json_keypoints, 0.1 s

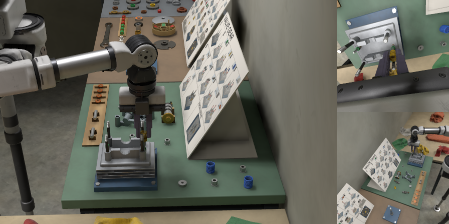R 577 -253 127, 0 0 -100, 100 1 0, 15. Base. Camera 626 -1435 890, 1 86 -51, 100 -2 -1
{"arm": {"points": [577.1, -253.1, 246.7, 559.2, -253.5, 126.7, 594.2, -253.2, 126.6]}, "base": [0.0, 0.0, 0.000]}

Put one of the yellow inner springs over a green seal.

{"arm": {"points": [577.2, -252.0, 242.7, 567.0, -252.4, 122.7, 587.0, -252.3, 122.7]}, "base": [-0.1, -0.1, 0.000]}
